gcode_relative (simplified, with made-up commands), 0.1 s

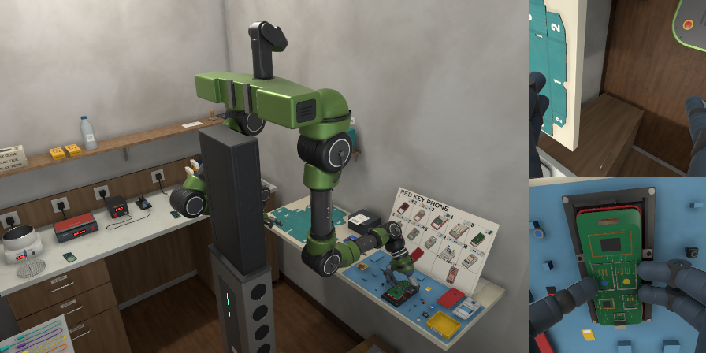R 415 -295 927, 0 -3 -100, -4 100 -3, 33, tips 0 -25 129, 12 25 130, -12 25 130. L 160 232 1010, 45 6 -89, -88 -13 -45, 126, tips 0 75 145, 12 -74 147, -12 -74 147. Base. Camera -584 -946 1931, 49 77 -41, 83 -55 -6

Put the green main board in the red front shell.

T1 G91 G1 X-0.1 Y0.0 Z-2.1 A0.5 B-0.3 C-0.5 S17.7
